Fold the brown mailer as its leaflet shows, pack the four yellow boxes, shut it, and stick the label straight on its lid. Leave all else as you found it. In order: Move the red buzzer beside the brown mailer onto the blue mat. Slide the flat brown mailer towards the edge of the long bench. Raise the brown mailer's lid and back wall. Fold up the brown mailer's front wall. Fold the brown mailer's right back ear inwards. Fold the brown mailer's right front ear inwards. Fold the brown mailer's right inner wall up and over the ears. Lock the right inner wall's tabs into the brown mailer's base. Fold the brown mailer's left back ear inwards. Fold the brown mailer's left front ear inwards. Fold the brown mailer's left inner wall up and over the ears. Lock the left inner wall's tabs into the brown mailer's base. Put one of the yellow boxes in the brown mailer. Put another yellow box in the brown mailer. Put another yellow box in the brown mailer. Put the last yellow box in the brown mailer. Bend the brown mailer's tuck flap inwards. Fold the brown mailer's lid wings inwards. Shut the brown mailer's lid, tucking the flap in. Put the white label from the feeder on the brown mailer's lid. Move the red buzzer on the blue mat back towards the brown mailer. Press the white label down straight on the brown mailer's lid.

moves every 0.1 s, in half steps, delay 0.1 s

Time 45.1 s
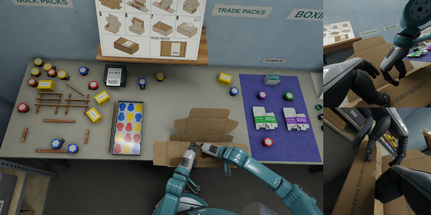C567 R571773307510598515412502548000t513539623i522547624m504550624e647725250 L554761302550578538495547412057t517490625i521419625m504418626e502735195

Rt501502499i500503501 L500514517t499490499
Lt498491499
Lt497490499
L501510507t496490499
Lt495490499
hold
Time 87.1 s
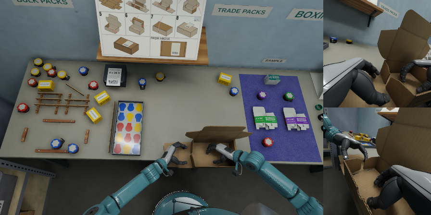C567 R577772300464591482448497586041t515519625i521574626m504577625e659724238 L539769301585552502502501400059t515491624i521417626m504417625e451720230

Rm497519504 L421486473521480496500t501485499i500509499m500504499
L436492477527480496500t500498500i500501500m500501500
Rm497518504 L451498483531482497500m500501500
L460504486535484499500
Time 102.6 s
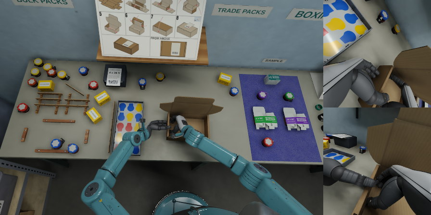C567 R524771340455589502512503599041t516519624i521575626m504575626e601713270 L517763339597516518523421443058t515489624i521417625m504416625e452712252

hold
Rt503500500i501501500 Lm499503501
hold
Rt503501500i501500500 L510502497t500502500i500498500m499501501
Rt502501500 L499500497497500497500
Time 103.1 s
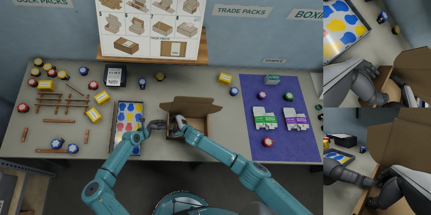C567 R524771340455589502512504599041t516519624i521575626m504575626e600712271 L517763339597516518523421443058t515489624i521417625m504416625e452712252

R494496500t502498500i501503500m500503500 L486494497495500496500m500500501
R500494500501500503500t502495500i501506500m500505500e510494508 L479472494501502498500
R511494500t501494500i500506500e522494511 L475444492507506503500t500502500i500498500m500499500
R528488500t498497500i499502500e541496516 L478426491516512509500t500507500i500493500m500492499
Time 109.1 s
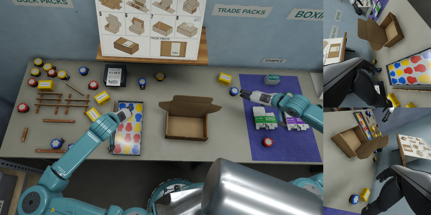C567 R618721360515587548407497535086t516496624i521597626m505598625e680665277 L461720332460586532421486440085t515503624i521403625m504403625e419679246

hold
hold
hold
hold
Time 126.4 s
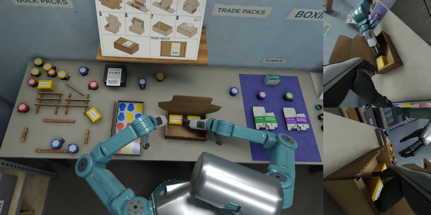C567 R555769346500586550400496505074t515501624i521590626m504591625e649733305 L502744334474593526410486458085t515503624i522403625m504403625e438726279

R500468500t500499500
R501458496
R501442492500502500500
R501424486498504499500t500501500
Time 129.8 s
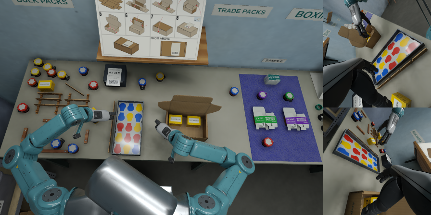C567 R514749325519594529423496564085t515496624i521597626m504597625e590728281 L435747342480593531403486479085t515503624i522403625m504403625e365722287

B501563472
B500558474
B500553477
B500547480
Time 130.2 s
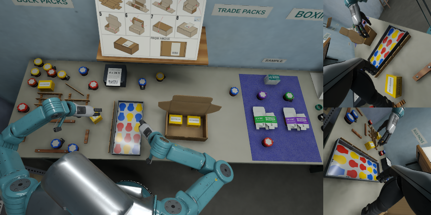C567 R495749324522594527429496570085t515496624i521597626m504597625e567728273 L417747347483593532402486488085t515503624i522403625m504403625e344722299

B501540482
B501533485
B500525489
B499517493
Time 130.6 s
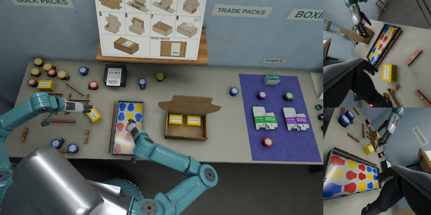C567 R483749324523594526433496574085t515496624i521597626m504597625e552728270 L406747352485593533401486493085t515503624i522403625m504403625e330722307

B500508496
hold
hold
hold
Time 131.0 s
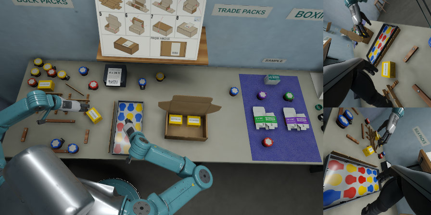C567 R480749324524594525434496575085t515496624i521597626m504597625e548728269 L404747353485593534401486495085t515503624i522403625m504403625e327722310

hold
hold
hold
L491500507
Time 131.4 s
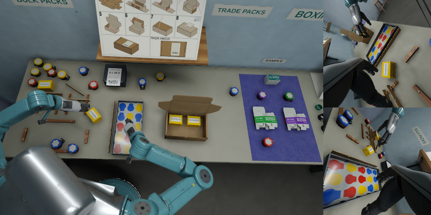C567 R480749324523594525434496575085t515496624i521597626m504597625e548728269 L404747353485593534401486495085t515503624i522403625m504403625e327722310

R497500501 L475500518
R487498506 L454498533
R471496514 L436498548
R445494525 L423498558
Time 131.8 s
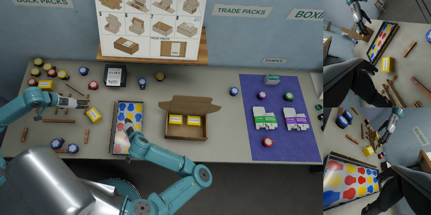C567 R478749325523594525434496575085t515496624i521597626m504597625e547729270 L397747358485593533401486495085t515503624i522403625m504403625e324721308

R419492535 L419498562
R406492542 L417500562
R400492544 L417500562
R398494545 L417502562
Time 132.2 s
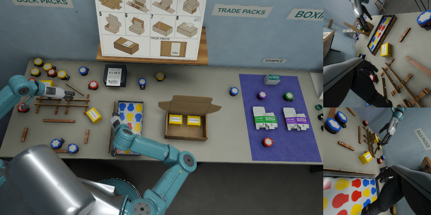C567 R461748333524594525434497575085t515496624i521597626m504597625e533732284 L380747371485593533401486495085t515503624i522403625m504403625e319717305

R398496545 L416504564
R400500544 L417506562
R400504544 L419508562
R400508546e412482532 L419508562
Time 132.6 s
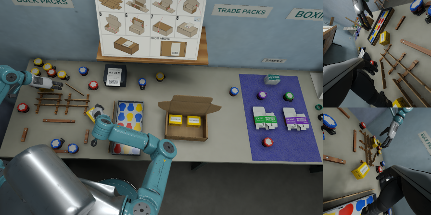C567 R440747343524594525434497575085t515496624i521597626m504597625e512731296 L363748384486593533401487495085t515503624i522403625m504403625e319715306

R402512545e421468531 L421512559
R419522536501498503500e442462526 L437524546
R440532526e467464519 L457536532
R471538514e488474513 L478538517
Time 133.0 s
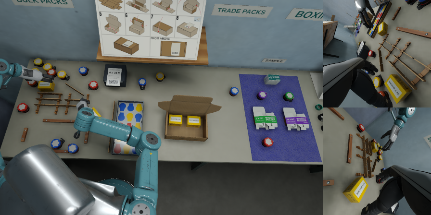C567 R421751351524594525434497575085t515496624i521597626m504597625e495725302 L348752395486593533401487495085t515503624i522403625m504403625e324714312

R491536507e506484507 L493532506
R502522501e507494503 L500520500
R502508501
hold
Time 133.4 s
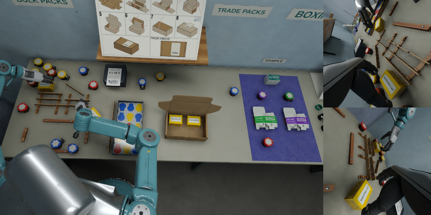C567 R419757352523594525434496575085t515496624i521597626m504597625e494721304 L347757396485593534401486495085t515503624i522403625m504403625e326715313

hold
hold
R501508498e502498501 L500510500
R501520498e504496501 L498520499
R502536501e506496502 L498534499
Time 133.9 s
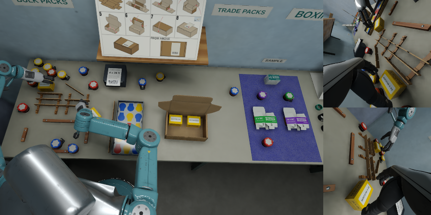C567 R419758352523594525434496575085t515496624i521597626m504597625e495721304 L347758396485593533401486495085t515503624i522403625m504403625e326716313

R502544501e503506499 L498544499
R503540499 L501542498
R501532498t500503500i500499500m500497500 L500532500t500498500i500503500m500502500
R500524500t500505500i500497500m500495500 L498522499t500495500i500505500m500505500
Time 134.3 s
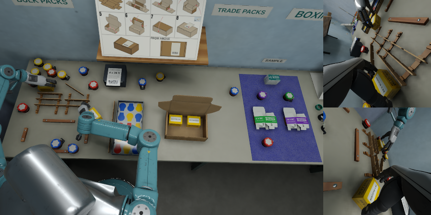C567 R419766352523594525434496575085t515497624i521597626m504597625e495722304 L347767396485593533401486495085t515503624i522403625m504403625e327719312

R500518500i500497500m500495500 L498518499
R498510499t500504500i500497500m500495500 L500510500t500496500i500505500m500505500
R500504500t499505500i500497500m500495500 Lt500496500i500505500m500505500
Ri500497500m500495500 Lt500496500i500505500m500505500
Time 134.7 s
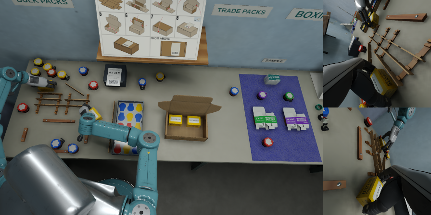C567 R419769352523594525434496575074t516502624i521593626m504591625e495724303 L346770396485593534401486495073t515498625i521410625m504409625e328720312

Rt500504500i500497500m500495500 Lt500496500i500505500m500505500
Rt500499500i500497500m501500500 Lt500501500i499500500m500505500
R500498500i500497500m500501500 L500498500t500498500i500501500m500501500
R500486500i500497500 L500486500t500492500i500504500
R500470500i500497500 L500468500t500487500i500507500m500501499
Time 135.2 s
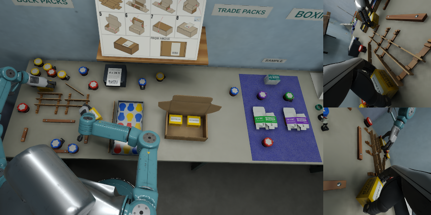C567 R419769352523594525434496575070t515504624i521589626m504589625e495724303 L346770396485593533401486495070t515497624i521412625m504414626e328720312

R503444499i500497500e506456517 L503440499m500503499
R510424497500498500500i500497500e516434524 L511422494t501489500i499508500m500505499
R536424491501490498500t500503500i500500499m500499500 L536424480500504500500i499509500
R566438485498482499500t500508500i500498500m500497500 L562442462500508500500m500505500
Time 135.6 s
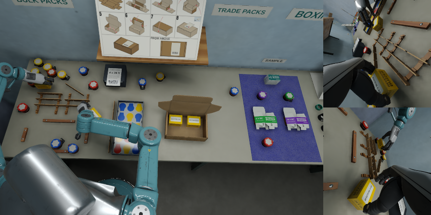C567 R420758352523594526433496574069t515503624i521585626m504589625e497716306 L347758396485593534401486495067t515494624i521413625m504413625e326716312

R589458482498478499500t500504500i500497500m500495500 L581462453500508500500i500508500
R599474479500474500500t500504500i500495500m500495500 L589478449498510499500
R602484476500474500500t500504500i500495500m500495500 L592486448498510499500
R604486477500474500500i500495500m500495500 L592488446498512499500e499504497
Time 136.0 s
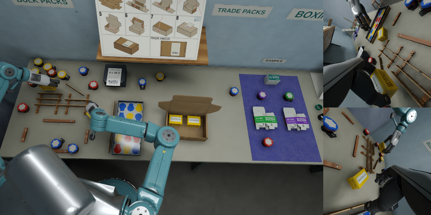C567 R436749348519594529423496563059t515509624i521582625m504584625e517711303 L363749387487593535401486500066t515495624i521413625m504413625e322716309

R603486479498474499500t500504500i500495500m500495500 L592488446500512500500
R603488479498472499500t500504500i500495500m500495500 L591488446501510498500
R603488479500472500500t500504500i500495500m500495500 L592490446499510497500
R604490477500474500500t500504500i500495500m500495500 L592492446498512499500
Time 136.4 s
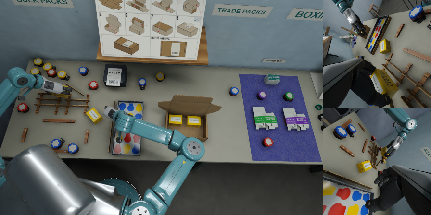C567 R458746343513594532412496547048t515513625i521576625m504578625e540708291 L382747375489593536401485508066t515495624i521414625m504414625e323717309

R599492479498476499500t500504500i500495500m500495500 L592492446500512500500
R589492482498478499500t500504500i500495500m500495500 L592492446500510500500
R566494485500482500500t500505500i500495500m500495500 L592494448498510499500
R542498491500488500500t500505500i500495500m500495500 L590494448498512499500t499489500
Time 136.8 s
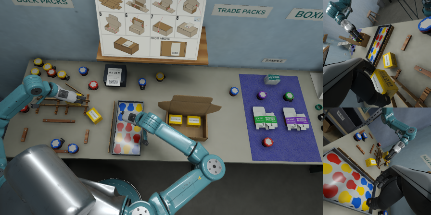C567 R478744339507594534405496531037t515518625i521570625m504572625e555703274 L402745364492593536402486516066t515495624i521414625m504414625e330721313

R520500497t500505500i500495500m500495500 L587494449501512498500
Rt500505500i500495500m500495500 L581494455501510498500
Rt500505500i500495500m500495500 L561496466
Rt500505500i500494500m500495500 L539498477498504499500
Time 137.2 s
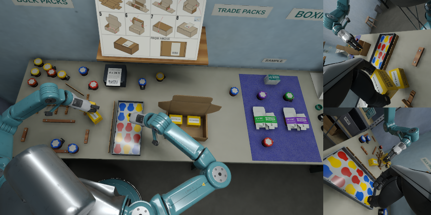C567 R484743338505594534403496525025t515524625i521563626m504566625e558703269 L420744353495593537404486523066t514495624i521414625m504414625e340724319

Rt500505500i500494500m500495500 L517500490
Rt500506500i500494500m500495500
Rt500505500i500494500m500495500
Rt500506500i500494500m500495500
